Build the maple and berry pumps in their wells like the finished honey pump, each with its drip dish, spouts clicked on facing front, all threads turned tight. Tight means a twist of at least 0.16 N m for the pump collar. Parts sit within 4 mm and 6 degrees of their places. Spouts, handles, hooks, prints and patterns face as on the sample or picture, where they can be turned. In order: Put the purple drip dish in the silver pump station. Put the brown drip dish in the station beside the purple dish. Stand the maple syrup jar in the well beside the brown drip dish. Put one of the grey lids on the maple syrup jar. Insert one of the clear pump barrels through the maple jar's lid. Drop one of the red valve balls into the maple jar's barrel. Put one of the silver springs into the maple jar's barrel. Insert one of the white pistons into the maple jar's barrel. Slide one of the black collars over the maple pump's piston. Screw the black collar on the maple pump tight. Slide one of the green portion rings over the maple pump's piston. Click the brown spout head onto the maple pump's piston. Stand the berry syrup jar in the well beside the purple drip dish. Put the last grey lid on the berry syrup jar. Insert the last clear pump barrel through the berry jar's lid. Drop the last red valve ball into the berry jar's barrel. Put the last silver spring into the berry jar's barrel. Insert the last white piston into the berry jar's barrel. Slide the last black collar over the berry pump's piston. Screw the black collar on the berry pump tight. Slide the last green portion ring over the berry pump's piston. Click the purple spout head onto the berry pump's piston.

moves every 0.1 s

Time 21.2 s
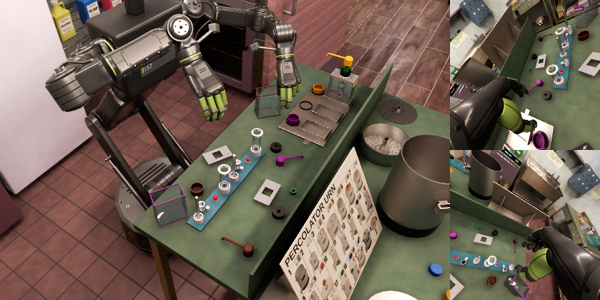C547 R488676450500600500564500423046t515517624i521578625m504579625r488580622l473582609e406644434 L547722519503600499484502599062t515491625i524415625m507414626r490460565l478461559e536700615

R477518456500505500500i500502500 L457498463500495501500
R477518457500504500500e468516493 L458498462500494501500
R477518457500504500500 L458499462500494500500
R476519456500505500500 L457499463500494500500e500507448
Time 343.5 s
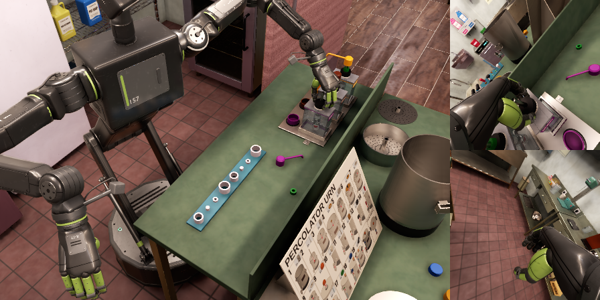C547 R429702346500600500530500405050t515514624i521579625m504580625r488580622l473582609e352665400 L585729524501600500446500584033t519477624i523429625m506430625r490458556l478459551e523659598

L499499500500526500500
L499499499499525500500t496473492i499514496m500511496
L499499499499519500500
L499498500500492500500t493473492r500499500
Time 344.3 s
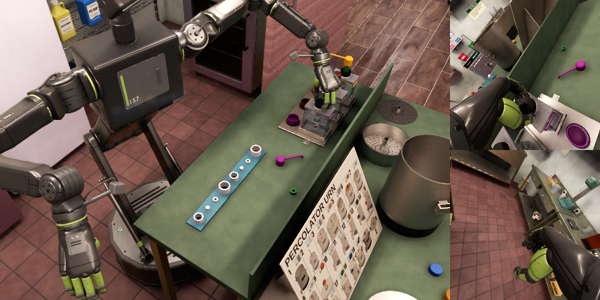C547 R429702346500600500530500405050t515514624i521579625m504580625r488580622l473582609e352665400 L585729524500600499460501591033t517477624i523430625m506430625r490457556l478459551e525663597

L499499501500502500500t496471490i499515496m500513495
L499499501500504500500t496470490m500514495
L499499500500505500500
L499499500500499500500
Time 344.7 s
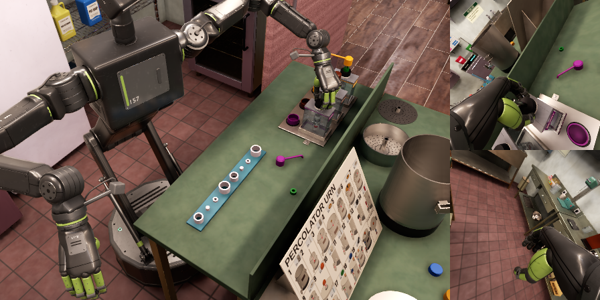C547 R429702346500600500530500405050t515514624i521579625m504580625r488580622l473582609e352665400 L585729524500600499463501593033t517477624i524430625m506430625r490457556l478459551e525663597

hold
hold
hold
hold
L499498501499493499500
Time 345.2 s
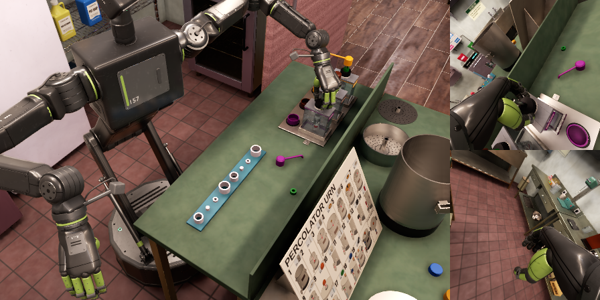C547 R429702346500600500530500405050t515514624i521579625m504580625r488580622l473582609e352665400 L585729524500600499460501592033t517477624i524430625m506430625r490457556l478459551e525663597

L499497500499485499500t495473491i499514496m500512495
L499497500500483500500t496475492i499512497m500512496
L499498500500485500500t499482495i499509498m500509497
L499498500500491500500t502494499i499503500m500504499
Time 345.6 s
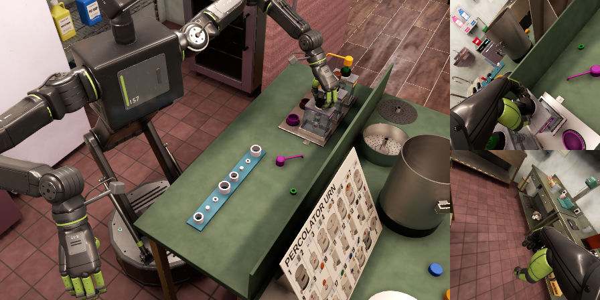C547 R429702346500600500530500405050t515514624i521579625m504580625r488580622l473582609e352665400 L585729524501600499440501580033t510477624i525431625m506428625r490457556l478459551e523658598

Lt504501500i499498500m499500500
Lt504503500i499496500m500498500
Lt502505500i500495500m500496500
Lt502508500i500491500m500492499r500502503l501501504
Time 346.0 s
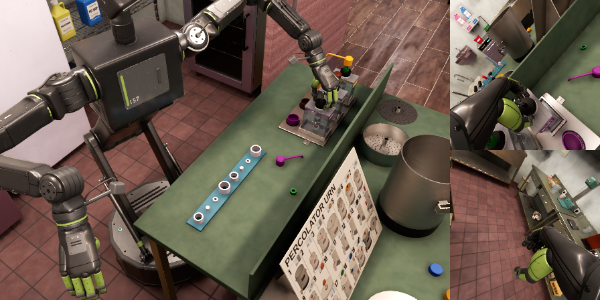C547 R429702346500600500530500405050t515514624i521579625m504580625r488580622l473582609e352665400 L585729524501600499438501578041t514481624i524426625m506425626r490457556l478459551e523658597

Lt501506500i500495500m500495500r500501503l500501503
Lt501503500r500502507l501502506
L499498500r500500504l500500503
L499493500t500499500r500500504l500500503
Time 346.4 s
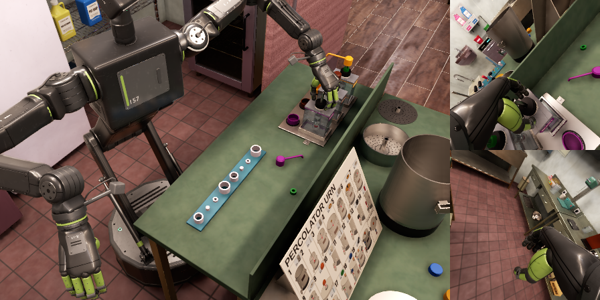C547 R429702346500600500530500405050t515514624i521579625m504580625r488580622l473582609e352665400 L585728524501600499438501578050t515486624i524421625m506421625r490459562l478460557e523658598

L499487499r500500502l500500502
L495480490500501499500r500500502
L490476478500503500500t500495500i500505500m500505500r500501503l501501502
L484486466500505500500
